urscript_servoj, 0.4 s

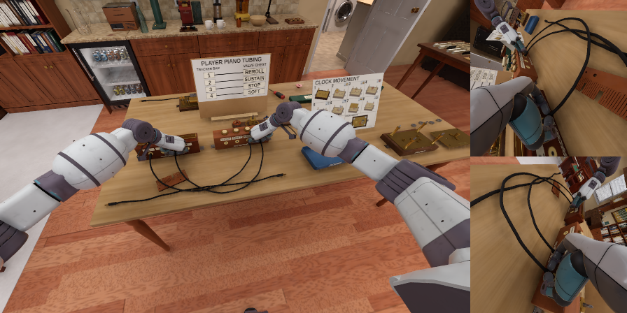R joints 61 41 -53 81 76 -57 -75, 793 -231 844, 42 -14 -90, 1 99 -15, 0, tips 27 43 135, 27 70 135, 9 55 79. L joints 62 43 -59 88 70 -53 -59, 765 203 843, 39 18 -90, -12 98 14, 0, tips 27 -43 135, 27 -69 135, 8 -55 78. Torso joints 531. Base. Head -8 50. Camera 148 -11 1503, 64 -9 -76, -14 -99 0
servoj([1.0700, 0.7192, -0.9335, 1.4132, 1.3275, -0.9892, -1.3098]) # right
rq_move(255) # right
set_thumb([0.027, 0.043, 0.135]) # right
set_index([0.027, 0.070, 0.135]) # right
set_middle([0.009, 0.055, 0.079]) # right
servoj([1.0789, 0.7543, -1.0229, 1.5364, 1.2152, -0.9220, -1.0340]) # left
rq_move(255) # left
set_thumb([0.027, -0.043, 0.135]) # left
set_index([0.027, -0.069, 0.135]) # left
set_middle([0.008, -0.055, 0.078]) # left
set_torso([0.531])
set_base([0.000, 0.000, 0.0000])
set_head([-0.1384, 0.8728])

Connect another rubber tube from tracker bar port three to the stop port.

servoj([1.0362, 0.7282, -0.8878, 1.4012, 1.4259, -0.9644, -1.3744]) # right
rq_move(254) # right
set_thumb([0.027, 0.047, 0.133]) # right
set_index([0.027, 0.066, 0.133]) # right
set_middle([0.009, 0.055, 0.080]) # right
servoj([1.0429, 0.7728, -0.9869, 1.5372, 1.2932, -0.8680, -1.0826]) # left
set_thumb([0.027, -0.047, 0.133]) # left
set_index([0.028, -0.066, 0.133]) # left
set_base([0.000, 0.000, 0.0002])
